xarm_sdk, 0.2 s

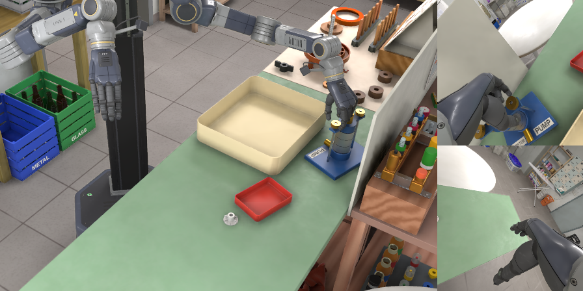R 573 -55 395, 0 0 -100, 100 0 0, 96, tips 15 -12 123, 21 106 124, 4 106 125, -13 107 122, -28 104 102. L 476 626 180, 0 0 -100, -94 -34 1, 28, tips 14 -16 124, 15 -74 125, 6 -44 74, -10 -40 66, -21 -39 59. Base. Camera 1816 -84 1268, -75 19 -64, 21 98 5
right.set_servo_cartesian([573.0, -55.2, 394.7, -179.9, 0.1, 90.0])
right.set_gripper_position(850)
right.move_thumb(15.0, -12.0, 123.1)
right.move_index(21.1, 105.6, 124.2)
right.move_middle(4.0, 106.3, 125.3)
right.move_ring(-12.5, 106.7, 121.6)
right.move_little(-28.1, 104.4, 102.2)
left.set_servo_cartesian([476.5, 626.0, 179.5, 179.7, -0.1, -70.3])
left.set_gripper_position(246)
left.move_thumb(14.5, -15.9, 124.0)
left.move_index(14.9, -73.7, 124.9)
left.move_middle(6.5, -43.7, 74.2)
left.move_ring(-9.8, -40.5, 65.8)
left.move_little(-21.1, -39.5, 59.4)
base.move(0.0, 0.0, 0.0)

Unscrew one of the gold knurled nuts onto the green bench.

right.set_servo_cartesian([572.8, -55.3, 394.6, -179.9, 0.1, 90.0])
right.move_thumb(14.9, -12.0, 123.1)
left.set_servo_cartesian([476.5, 625.5, 179.3, 180.0, -0.5, -86.8])
left.set_gripper_position(260)
left.move_thumb(14.5, -15.8, 124.0)
left.move_index(14.9, -77.5, 124.7)
left.move_middle(6.5, -43.9, 73.4)
left.move_little(-20.8, -39.5, 59.5)
base.move(0.1, 0.0, 0.0)
